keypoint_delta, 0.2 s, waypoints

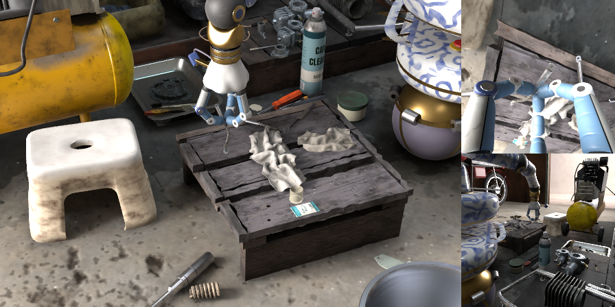R -10 780 1174, 0 100 -1, 96 0 28, 4, tips 0 -15 132, 5 5 132, -7 5 131. Camera 949, 0 59 81, 100 0 0

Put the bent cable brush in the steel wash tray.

R490490530504500501496500498t500506497i494495495m504497497
